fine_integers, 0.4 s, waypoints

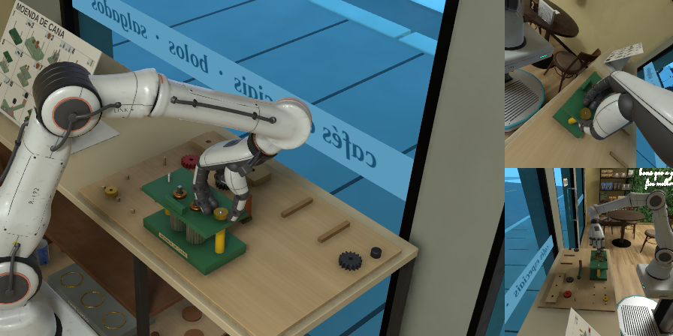R 508 -83 155, 0 0 -100, -19 98 0, 36, tips 21 38 176, 34 95 178, 8 95 178, -14 57 93, -30 55 85. Base. Camera -379 -1063 1176, 58 58 -57, 73 -68 5
50796,-8294,15461,-3030,31256,32,3589,2129,3783,17628,3392,9480,17819,848,9524,17796,-1429,5747,9345,-3022,5513,8469,0,0,0

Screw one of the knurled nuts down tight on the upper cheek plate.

50724,-8371,15279,-3077,31283,-15,2736,2130,4183,17628,3392,8880,17818,848,9023,17796,-1440,5786,9295,-3011,5558,8451,0,-6,-3
